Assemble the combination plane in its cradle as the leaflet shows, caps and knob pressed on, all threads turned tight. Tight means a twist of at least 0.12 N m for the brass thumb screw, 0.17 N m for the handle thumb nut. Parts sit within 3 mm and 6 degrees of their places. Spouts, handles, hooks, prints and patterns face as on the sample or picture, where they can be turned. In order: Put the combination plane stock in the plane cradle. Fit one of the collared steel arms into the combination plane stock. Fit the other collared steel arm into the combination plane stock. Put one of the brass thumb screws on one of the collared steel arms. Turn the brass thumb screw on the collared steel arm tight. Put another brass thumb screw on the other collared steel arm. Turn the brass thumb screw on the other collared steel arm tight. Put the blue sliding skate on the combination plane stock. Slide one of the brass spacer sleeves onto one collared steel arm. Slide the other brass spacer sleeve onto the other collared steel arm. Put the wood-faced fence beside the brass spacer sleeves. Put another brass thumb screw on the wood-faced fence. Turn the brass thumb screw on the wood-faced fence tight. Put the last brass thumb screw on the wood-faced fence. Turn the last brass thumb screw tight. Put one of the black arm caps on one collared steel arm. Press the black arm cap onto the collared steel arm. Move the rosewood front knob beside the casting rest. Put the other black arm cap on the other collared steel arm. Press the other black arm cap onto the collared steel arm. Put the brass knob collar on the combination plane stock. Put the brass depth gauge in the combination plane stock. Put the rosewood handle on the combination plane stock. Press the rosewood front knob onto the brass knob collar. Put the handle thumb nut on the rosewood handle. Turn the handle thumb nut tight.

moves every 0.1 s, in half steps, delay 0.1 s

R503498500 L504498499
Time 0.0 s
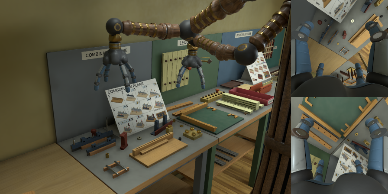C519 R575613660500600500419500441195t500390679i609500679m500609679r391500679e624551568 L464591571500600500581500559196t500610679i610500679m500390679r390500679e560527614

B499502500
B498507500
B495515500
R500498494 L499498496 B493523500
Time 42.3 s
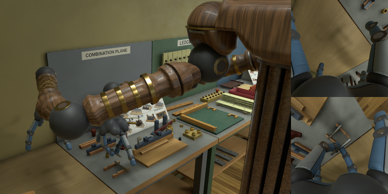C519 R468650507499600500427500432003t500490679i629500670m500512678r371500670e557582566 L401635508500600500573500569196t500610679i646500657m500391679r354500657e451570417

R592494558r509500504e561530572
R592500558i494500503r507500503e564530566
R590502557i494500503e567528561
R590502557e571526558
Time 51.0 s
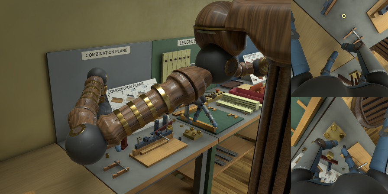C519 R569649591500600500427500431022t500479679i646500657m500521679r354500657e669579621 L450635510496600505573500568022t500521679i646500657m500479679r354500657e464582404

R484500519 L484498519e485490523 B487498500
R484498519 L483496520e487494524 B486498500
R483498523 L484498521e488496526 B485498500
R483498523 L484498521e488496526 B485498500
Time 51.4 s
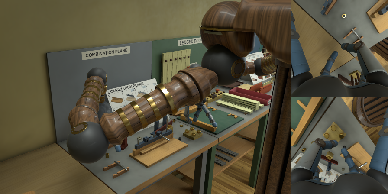C519 R569649590501600500427500431022t500479679i646500657m500521679r354500657e670577617 L450635510496600505573500568022t500521679i646500657m500479679r354500657e465581404

R481498521 L481496521e488496526 B485498500
R481500521 L481498524e488496529 B484498500
R481500524 L481498524e488494529 B483498500
R481498524 L481498521e488494529 B483498500
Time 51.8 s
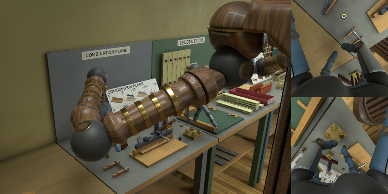C519 R569649591501600499427500431022t500479679i646500657m500521679r354500657e671576613 L450635510496600505573500568022t500521679i646500657m500479679r354500657e468580404

R481498521 L483496523e488494529 B484498500
R481498524 L481496524e489494530 B484498500
R481498524 L480498525e491494529 B484498500
R481500521 L480498522 B484498500
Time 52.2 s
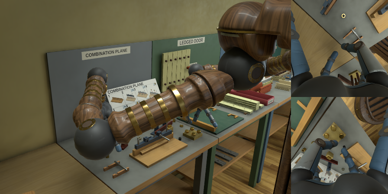C519 R569649590501600499427500431022t500479679i646500657m500521679r354500657e672575608 L450635510496600505573500568022t500521679i646500657m500479679r354500657e470578404

R481500521 L483498520 B485498500
R484498521 L484498521 B485498500
R484498521 L483498520 B486499500
R484498519 L484496519 B486499500
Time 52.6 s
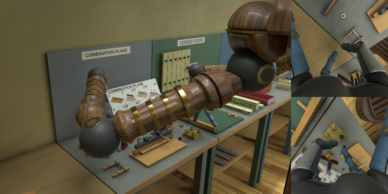C519 R569649590501600499427500431022t500479679i646500657m500521679r354500657e673574603 L450635510496600505573500568022t500521679i646500657m500479679r354500657e473577404

R485498516 L486496517 B487498500
R487498516 L487498516 B488498500
R489498518 L490498516e493490522 B489499500
R489498515 L490498513 B490499500
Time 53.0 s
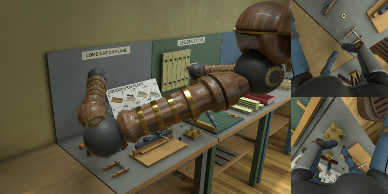C519 R569649590500600499427500431022t500479679i646500657m500521679r354500657e673574599 L450635509496600505573500568022t500521679i646500657m500479679r354500657e476576405

R491498511 L489498512 B491499500
R493500511 L491498511 B492499500
R495500510 L495496510 B494499500
R495498507 L497496505 B495499500
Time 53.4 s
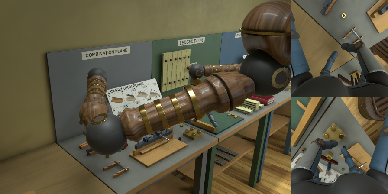C519 R569649590500600499427500431022t500479679i646500657m500521679r354500657e674573596 L450635509496600505573500568022t500521679i646500657m500479679r354500657e478575405

R497498505 L497498505 B496500500
R498498504 B497500500
L501496502
hold
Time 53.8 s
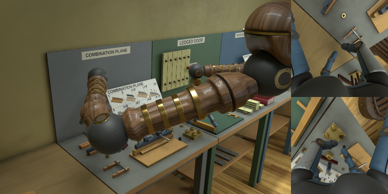C519 R569649590500600500427500431022t500479679i646500657m500521679r354500657e673573595 L450635509495600505573500568022t500521679i646500657m500479679r354500657e479575405

hold
hold
hold
hold
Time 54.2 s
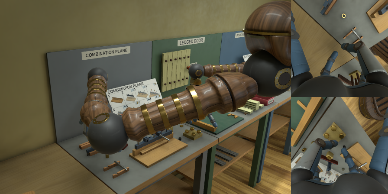C519 R569649590500600500427500431022t500479679i646500657m500521679r354500657e674573595 L450635509495600505573500568022t500521679i646500657m500479679r354500657e479575405

L504482499
L503462500
L503436500501500502500
L506414500e485456505
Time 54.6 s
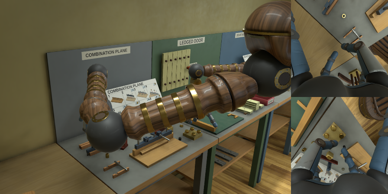C519 R569649590500600500427500431022t500479679i646500657m500521679r354500657e674573595 L450629509495600505573500568022t500521679i646500657m500479679r354500657e478573405

L513404500501500502500e484450506
L524406501e487454506
L547434500501500502500e487446500
L568464500e492460494
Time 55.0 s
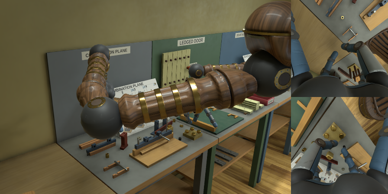C519 R569648590500600500427500431022t500479679i646500657m500521679r354500657e674573595 L454610510494600507573500568022t500521679i646500657m500479679r354500657e475563404

L584486500e497488497
L589502500502500499500e501508502
L577528501
L555556500502500499500
